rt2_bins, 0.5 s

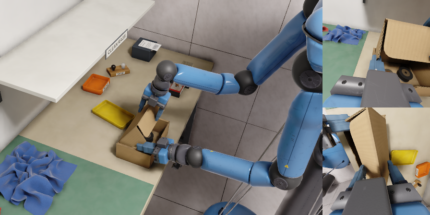R 556 38 171, 21 0 -98, 98 0 21, 65. L 535 159 103, 97 -1 -23, -1 -100 -2, 2. Base. Camera 217 1036 1085, 22 -74 -64, -93 -36 11

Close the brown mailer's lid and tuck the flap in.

0 129 128 127 128 128 128 136 128 128 128 128 128 128 255 128 128 128
